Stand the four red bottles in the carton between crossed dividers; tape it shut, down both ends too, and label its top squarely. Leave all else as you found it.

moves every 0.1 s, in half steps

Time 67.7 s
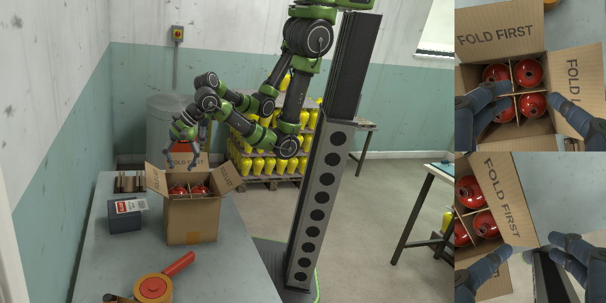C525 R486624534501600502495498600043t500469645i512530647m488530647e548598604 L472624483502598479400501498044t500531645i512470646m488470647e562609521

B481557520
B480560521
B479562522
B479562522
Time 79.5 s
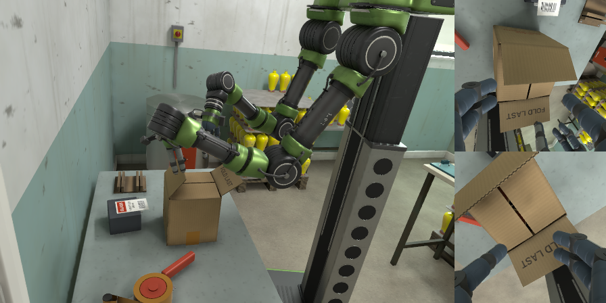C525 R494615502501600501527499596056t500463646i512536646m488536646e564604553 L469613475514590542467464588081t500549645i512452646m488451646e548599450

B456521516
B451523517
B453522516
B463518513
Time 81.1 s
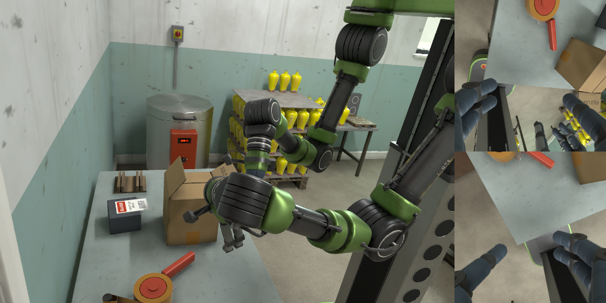C525 R525615422500600502506498600056t500463646i512536646m488536646e582604488 L506613392505589544450464579081t500549645i512452646m488451646e587599384

B504541520
B503530515
B502517508
hold
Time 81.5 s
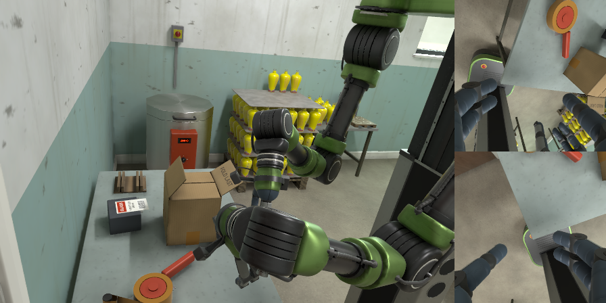C525 R529615404500600502502498600056t500463646i512536646m488536646e582604473 L511612372503589545447463576081t500549645i512452646m488451646e593599369

hold
hold
hold
hold
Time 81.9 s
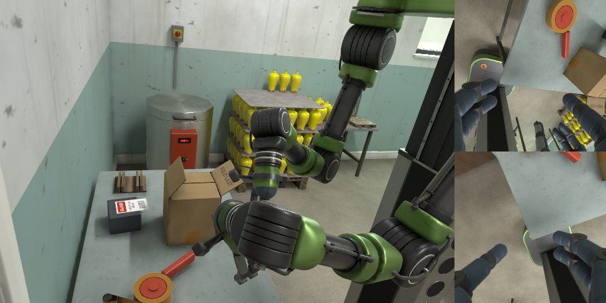C525 R528615406500600501502499600056t500463646i512536646m488536646e582604473 L510612375503590544447464577081t500549645i512452646m488451646e592599369

hold
hold
hold
hold
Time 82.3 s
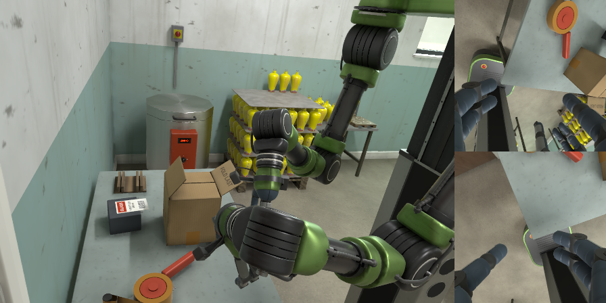C525 R528615404500600502502498600056t500463646i512536646m488536646e582604472 L511612373503590544447464577081t500549645i512452646m488451646e592599369

R497512527499492501500 L500482527495504507500
R493526552498482504500 L498466548489510515500
R486544583497470506500 L494446580483516523500
R478556604495462510500 L492432602479520530500
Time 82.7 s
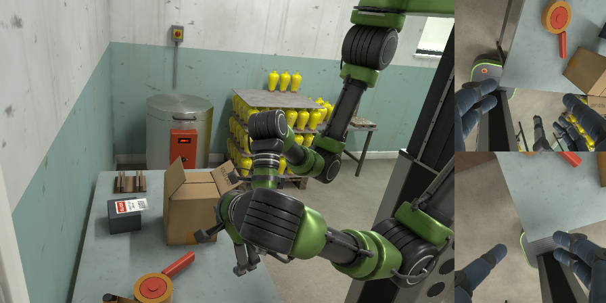C525 R527618411498600501494499600056t500463646i512536646m488536646e584605477 L510608379499592540453464580081t500549645i512452646m488451646e592599371

R459566610495456510500 L490422617477522534500
R438570602495454510500 L489418623477524537500
R414570583495454510500 L489418623477524537500
R395566563495454510500 L491420621475524538500
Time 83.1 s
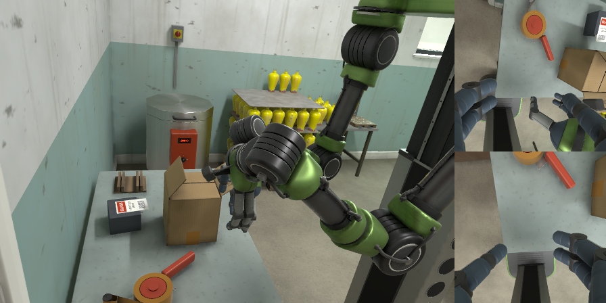C525 R518629427493600497470501595056t500463646i512536646m488536646e586607484 L508596398485595528470468590081t500549645i512452646m488451646e590599379

R382560542495454510500 L491420618474524537500
R374556527494452511500 L492420620475524536500
R370550515494454511500 L492420620475524536500
R367546504494454511500 L491418621477524537500
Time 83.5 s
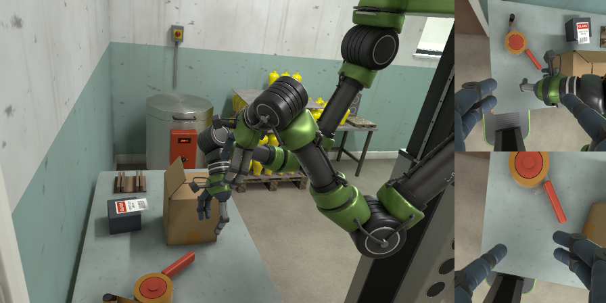C525 R498639433490599491446502584056t500463646i512536646m488536646e573603482 L505583417469593517488478597081t500549645i512452646m488451646e585597388

R368540497494456511500 L492420620477524537500
R376536494495458510500 L492420620477524537500
R398530495497464508500 L492420620475524538500
R422522495498472507500 L492420620475524538500
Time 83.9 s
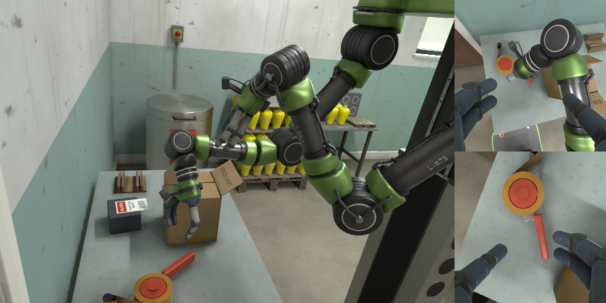C525 R477646432488598485427502569056t500463646i512536646m488536646e553592478 L503570436452587510505491600081t500549645i512452646m488451646e579592400

R455514498 L494420619475524538500
R480504499498492504500 L493420617475524536500
L493422614475524536500
L493426609477522534500
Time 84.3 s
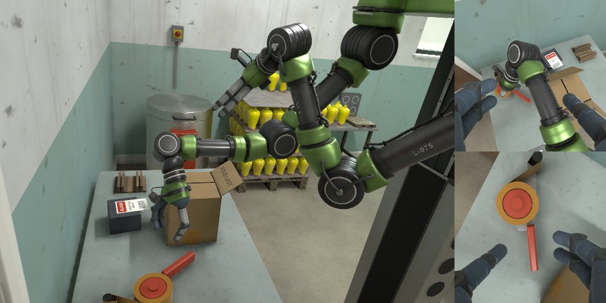C525 R471648431487598483422501563056t500463646i512536646m488536646e547588477 L500557455436577505518508598081t500549645i512452646m488451646e575585415

L495438590481520530500
L496452568486514523500
L499470538
L502486517495504507500
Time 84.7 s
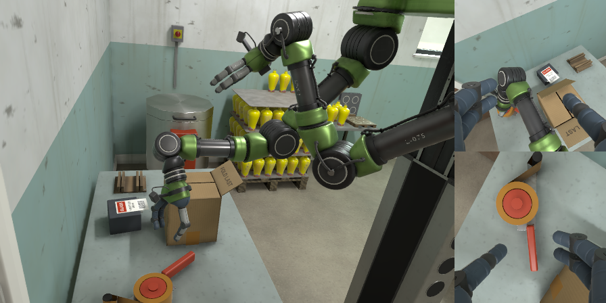C525 R471648432487598483422500563056t500463646i512536646m488536646e547588477 L499549468426567505525521595081t500549645i512452646m488451646e575580424

L503494503500502503500
hold
hold
hold
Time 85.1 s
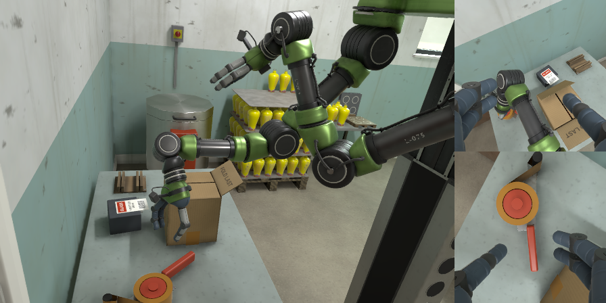C525 R471648431487598483422500563056t500463646i512536646m488536646e547588477 L499548469426567505526521594081t500549645i512452646m488451646e575580425

hold
R503498497 L504498496
hold
L503498494
hold
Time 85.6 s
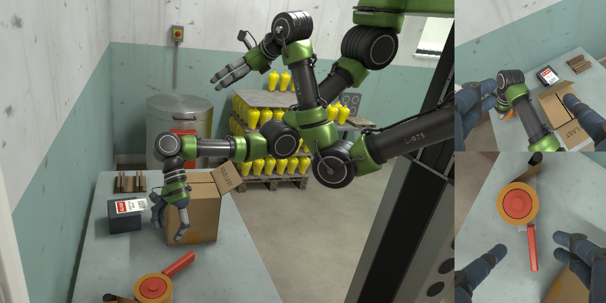C525 R471648431487598483422500563056t500463646i512536646m488536646e547588477 L499548469426567505526521594081t500549645i512452646m488451646e575580424

hold
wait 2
R504504499e496502498 L504504499e499506499
R503516497e496516498 L504518499e499518499
R503534497e496532498 L504536499e499536499
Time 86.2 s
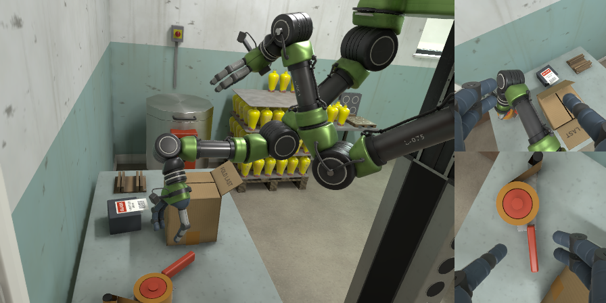C525 R471649431487598483422500563056t500463646i512536646m488536646e547589477 L499550469426567505526521594081t500549645i512452646m488451646e575581424

R501552499e496544498 L503552497e500552497
R501562499e496550498 L503562497e503560494
R503564500e496552498 L503564497e503560494
R503560500e496552498 L503560497e502558496
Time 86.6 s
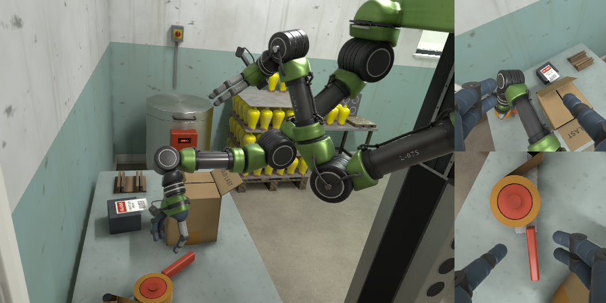C525 R471660431487598483422500563056t500463646i512536646m488536646e547597476 L499560469426567505526521594081t500549645i512452646m488451646e575590424

R504554499e496552498 L503554497e499554499
R504550499e496552498 L504550499e497552500
R503550497e496550498 L504552499e497552500
R501552499e496550498 L504552499e497552500
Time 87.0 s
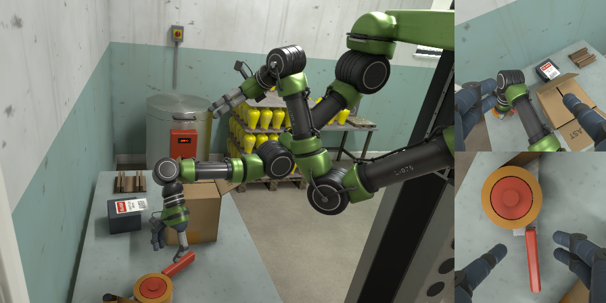C525 R471668431487598483422501563056t500463646i512536646m488536646e547605476 L499569469426567505526521594081t500549645i512452646m488451646e576599424

R501552499e496550498 L503552497e497554500
R501550499e496552498 L503550497e496552498
R503544500e497552500 L503544497e493548501
R503530500e497544500 L503530497e491536502
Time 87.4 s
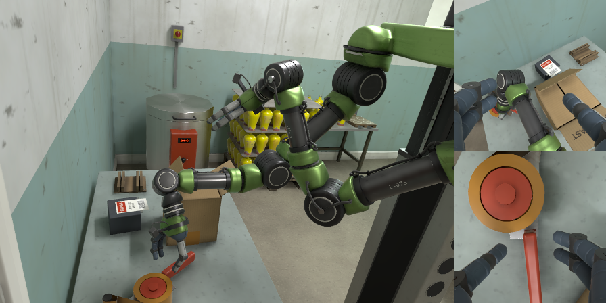C525 R471677431487598483422500563056t500463646i512536646m488536646e547614476 L499577469426567505526521594081t500549645i512452646m488451646e575608424

hold
hold
L503500500
hold
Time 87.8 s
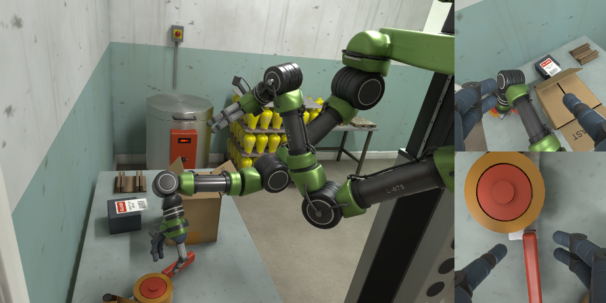C525 R471678431487598483422500563056t500463646i512536646m488536646e547618477 L499578469426567505526521594081t500549645i512452646m488451646e575610424

hold
hold
R503522497t500503500i500497500m500497500 L510500472503496503500
R502544496t500505500i500495500m500495500 L519500443507490507500
R503558494503500500500t500505500m500495500 L528500405514484512500
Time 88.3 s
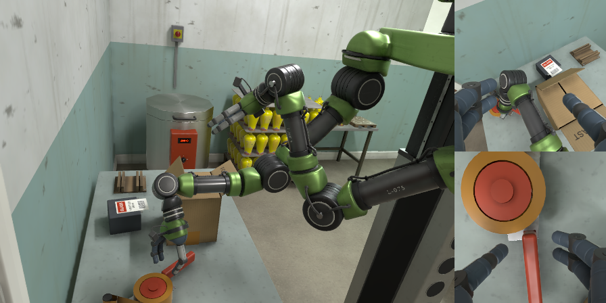C525 R471681431487598483422501563052t500465646i512533646m488534646e547618476 L500578466425566505524520595081t500549645i512452646m488451646e575612423

R502556496t500505500i500495500m500495500 L535500380516480515500
R503538497t500505500i500495500m500495500 L540500365519478515500
Rt500505500i500495500m500495500 L541500361519476518500
Rt500505500i500495500m500495500 L541500363519476518500
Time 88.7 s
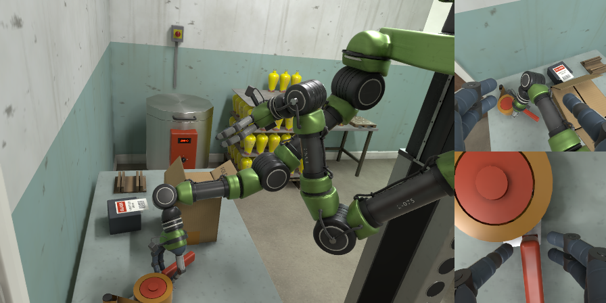C525 R471688431487598484422500563040t500471646i512528646m488528647e546616476 L505578445419559502511512599081t500549645i512452646m488451646e582621411

Rt500505500i500495500m500495500 L539500370518476516500
Rt500505500i500495500m500495500 L534500391515480514500
Rt500505500i500495500m500495500 L527500416512484511500
Rt500505500i500495500m500495500 L517500450
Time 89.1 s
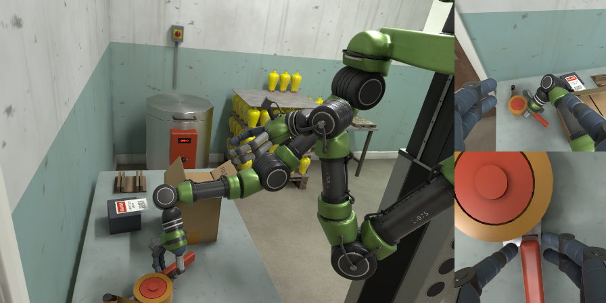C525 R471688431487598484422500563028t500477646i512522646m488522646e546616476 L511578426414551498499503600081t500549645i512452646m488451646e590628401

Rt500505500i500495500m500495500
Rt500505500i500495500m500495500 L505500493
Rt500505500i500495500m500495500
Rt500501500i500499500m500499500
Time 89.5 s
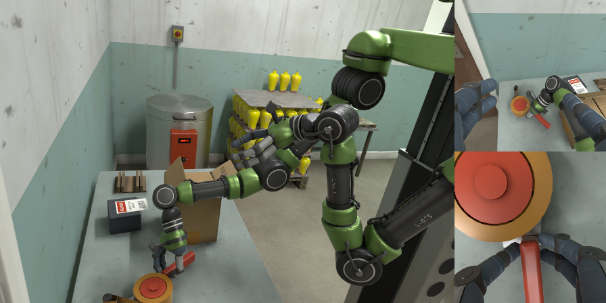C525 R471688431487598484422500563019t500481646i512518647m488518647e546616476 L511578423414550496497502600081t500549645i512452646m488451646e591629399

Rt500513495i500491497m500491497
Rt500524487i500482492m500482492
Rt500531481i500475488m500476488
Rt500529483m500476489
R501496499501500501500t500529484m500476489
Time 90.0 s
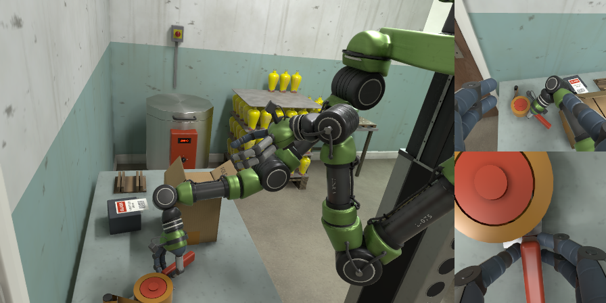C525 R471689431487598485422500563015t500484644i512517646m488517646e546616476 L511578423414551496497502600081t500549645i512452646m488451646e591629399

R504490496507500505500
R508482490515500511500
R511472485526500517500
R514466479536500522500
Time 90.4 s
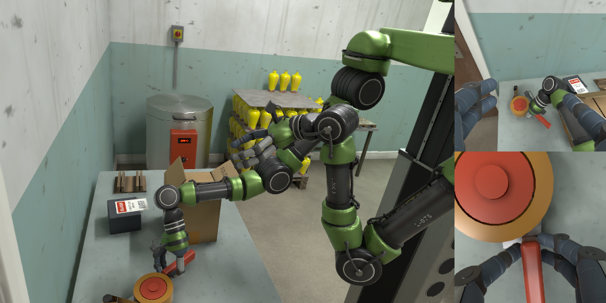C525 R471687430482598491423492563015t500484644i512517646m488517646e549618474 L511578424414551496497502600081t500549645i512452646m488451646e591629399

R517462477540500523500
R517460474543500526500
R518460473543500526500
R519460470543500526500
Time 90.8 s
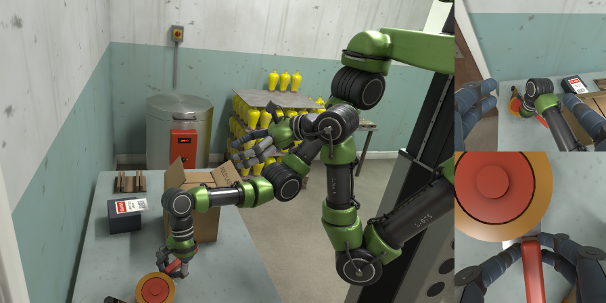C525 R473681427469594514426467558015t500484644i512517646m488517646e555621468 L511578423414550496497502600081t500549645i512452646m488451646e591629399

R522464467544500525500
R523466466543500526500
R525470462544500528500
R525472462543500526500
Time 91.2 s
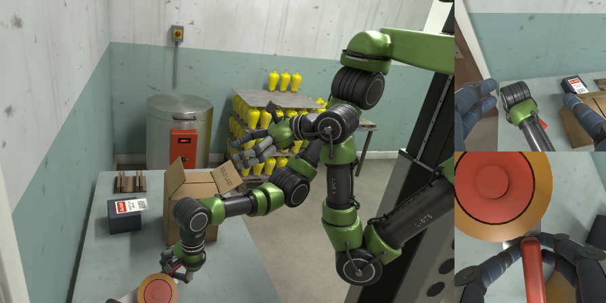C525 R476676422456582536432443547015t500484644i512517646m488517646e559621461 L511578423414551496497502600081t500549645i512452646m488451646e591629399

R525476459543500526500
R525474459543500526500
R523456463538500525500
R522432467533500522500
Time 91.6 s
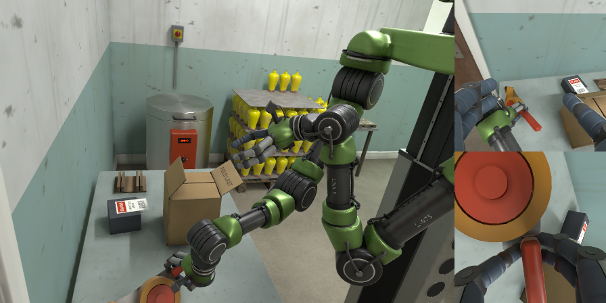C525 R480671416446564554442425530015t500484644i512516646m488517646e562618451 L511578423414551496497502600081t500549645i512452646m488451646e591629399

R517418477525500515500
R512422486515500511500
R507446493
hold
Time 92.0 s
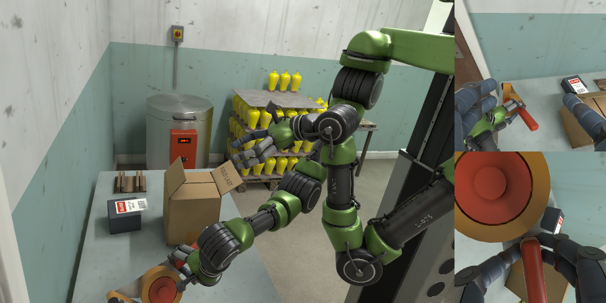C525 R481659413441554561447418521015t500484644i512516646m488517646e563616447 L511578423414550496497502600081t500549645i512452646m488451646e591629399

R503490500
hold
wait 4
R501498501 L501498504
hold
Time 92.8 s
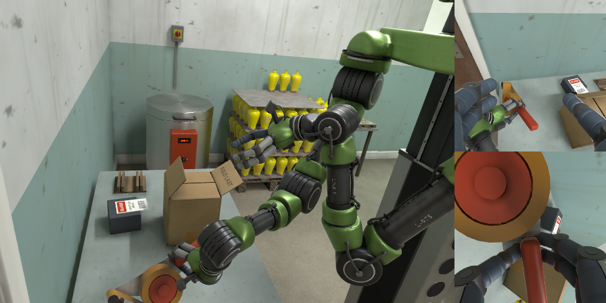C525 R481659413441553561447418521015t500484644i512516646m488517646e563615447 L511578423414550496497502600081t500549645i512452646m488451646e591629399

hold
R501496501t500528485i500475488m500475488
hold
hold
R502474517497496506500 Lt500501500i500499500m500499500
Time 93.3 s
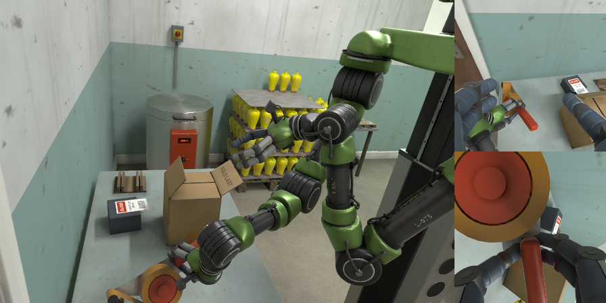C525 R481658413441553561447418521015t500484644i512516646m488517646e563615447 L511578424414550496497502600081t500549645i512452646m488451646e591629399

R500450535495490510500 L504492502
R499424555491482519500 L504452502496506501500
R496406568489476529500 L504406504496512504500t500501500
R499392579490474536500 L503372503504516513500
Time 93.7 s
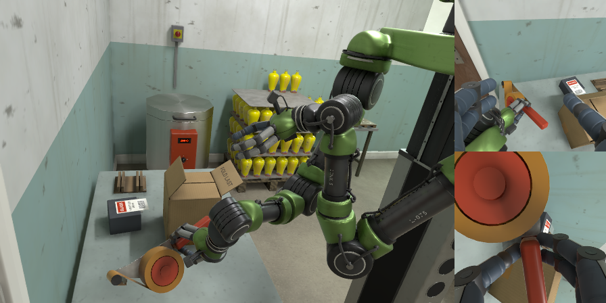C525 R480647421430550552454414520015t500484644i512516646m488517646e568623455 L511570424413549499501503600082t500550645i512451647m488451646e585626400

R498384585492472539500 L503364500514516522500
R498378588496472541500 L504362499524520530500
R497378589501472543500 L506358497528522531500
R497380592506474540500 L504352496527526527500
